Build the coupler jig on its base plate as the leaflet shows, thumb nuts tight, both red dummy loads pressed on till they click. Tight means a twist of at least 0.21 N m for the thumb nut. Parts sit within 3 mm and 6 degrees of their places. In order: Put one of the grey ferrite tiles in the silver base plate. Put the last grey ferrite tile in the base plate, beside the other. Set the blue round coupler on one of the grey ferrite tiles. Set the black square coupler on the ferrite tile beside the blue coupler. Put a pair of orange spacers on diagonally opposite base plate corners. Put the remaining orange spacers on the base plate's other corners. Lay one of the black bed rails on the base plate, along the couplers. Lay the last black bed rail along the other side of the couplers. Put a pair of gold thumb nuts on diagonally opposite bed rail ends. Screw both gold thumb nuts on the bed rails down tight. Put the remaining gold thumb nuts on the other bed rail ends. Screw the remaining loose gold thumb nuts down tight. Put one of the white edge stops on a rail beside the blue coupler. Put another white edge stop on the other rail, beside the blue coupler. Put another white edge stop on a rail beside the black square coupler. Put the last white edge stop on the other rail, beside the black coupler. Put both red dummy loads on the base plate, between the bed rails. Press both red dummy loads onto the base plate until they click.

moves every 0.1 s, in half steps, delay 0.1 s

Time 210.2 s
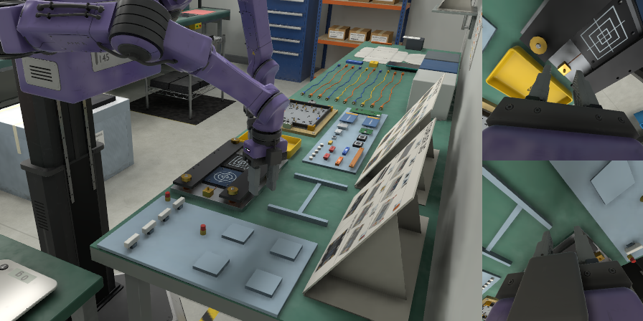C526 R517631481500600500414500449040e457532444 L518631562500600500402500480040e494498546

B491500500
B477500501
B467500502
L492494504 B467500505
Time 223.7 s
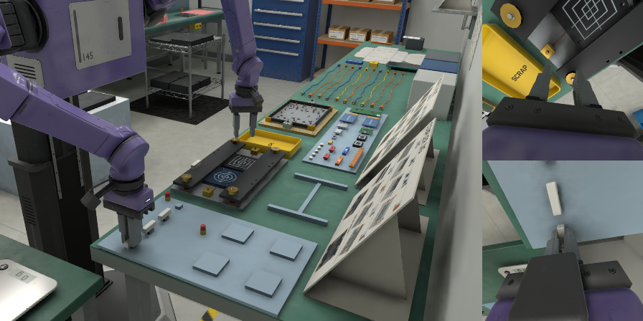C526 R446644442500600500590501456010e395535402 L507631568500600500402500480040e482498551

R500498500
R500492500
R500482500
R500464500
R502448504e475484495
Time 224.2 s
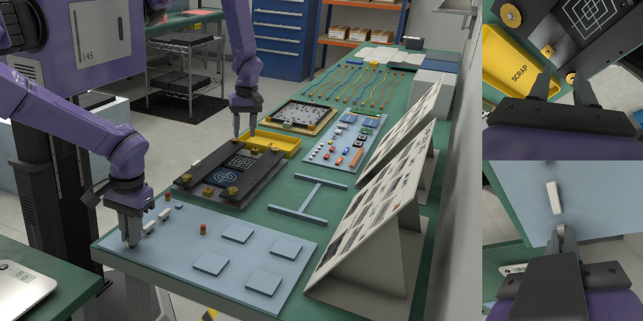C526 R446641442500600500590500456010e394534402 L507631568500600500402500480040e482498551

R513438514e485476497
R525436527500500500500
R548450547
R568464567
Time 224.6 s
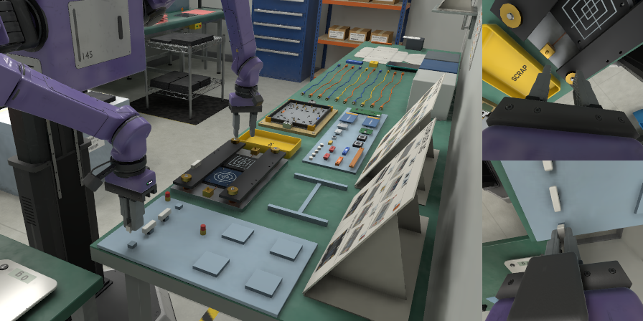C526 R449632445500600500590500456010e395530402 L507631568500600500402500480040e482498551

R586482583e616486546
R597492596e626496557
R602498602e624506566
R603498605e619510575
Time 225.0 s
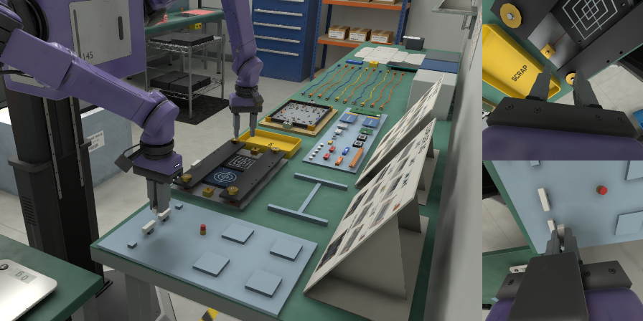C526 R463630458499600500590501456010e414528410 L507631568500600500402500480040e482498551

R603498605e610514581
R605498604e601518586
R605500604e591524590
R605500604e586526598
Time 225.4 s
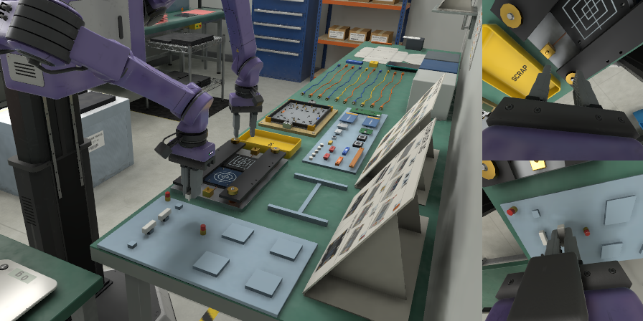C526 R480629474499600500590501456010e431531423 L507631568500600500402500480040e482498551

R604500603e578530602
R604500603499498497500e568534605
R604500603e562542611
R603500600
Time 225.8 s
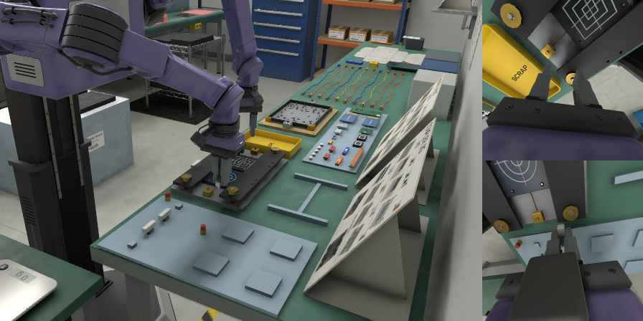C526 R496630490499600500590501456010e443536440 L507631568500600500402500480040e482498551

R595504595
R584512582
R564520561
R545526541
